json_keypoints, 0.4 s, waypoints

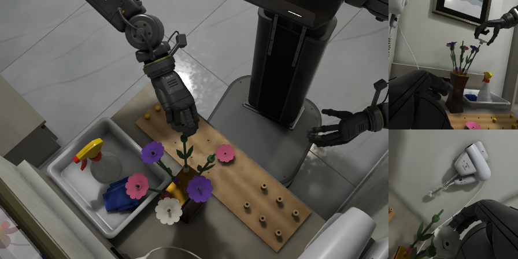R 427 -45 1109, 34 18 -92, 34 89 30, 48, tips 14 10 104, 18 70 106, 3 71 105, -8 34 55, -18 33 50. L 196 200 925, 15 -87 -47, -91 6 -40, 81, tips 13 11 103, 17 -89 104, 3 -90 106, -11 -90 102, -24 -88 86. Base. Camera 687 201 1912, -29 -25 -92, -52 85 -6
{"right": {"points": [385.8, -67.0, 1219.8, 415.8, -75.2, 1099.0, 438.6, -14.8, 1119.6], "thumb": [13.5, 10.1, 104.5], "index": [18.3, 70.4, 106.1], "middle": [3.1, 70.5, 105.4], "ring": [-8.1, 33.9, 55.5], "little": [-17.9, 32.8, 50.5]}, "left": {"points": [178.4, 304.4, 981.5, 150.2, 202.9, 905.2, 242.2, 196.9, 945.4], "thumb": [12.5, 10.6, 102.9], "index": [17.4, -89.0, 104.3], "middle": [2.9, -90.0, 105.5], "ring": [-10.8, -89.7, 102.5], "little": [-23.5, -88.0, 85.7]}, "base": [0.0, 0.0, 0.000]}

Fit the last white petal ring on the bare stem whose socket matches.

{"right": {"points": [386.9, -67.3, 1216.9, 419.4, -67.6, 1098.4, 436.9, -20.4, 1114.9], "thumb": [13.4, 12.9, 104.3], "index": [18.2, 69.5, 106.0], "middle": [3.1, 69.2, 105.3], "ring": [-8.1, 33.5, 54.9], "little": [-17.7, 32.8, 50.6]}, "left": {"points": [178.4, 304.9, 981.3, 150.1, 203.2, 905.1, 242.2, 197.3, 945.3], "thumb": [12.6, 11.3, 102.8], "index": [17.3, -89.2, 104.2], "middle": [2.9, -90.2, 105.5], "little": [-23.6, -87.9, 85.9]}, "base": [-0.2, -0.2, 0.000]}
